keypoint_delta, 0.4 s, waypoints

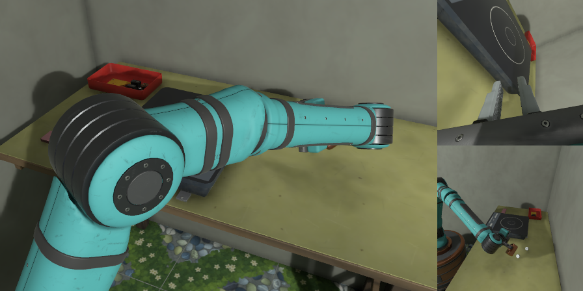R 135 532 803, -76 36 54, -13 -90 41, 25. Base. Camera 639, 1 59 80, 100 -1 0

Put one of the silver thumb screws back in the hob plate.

R512464514554563490588572546 B500500500
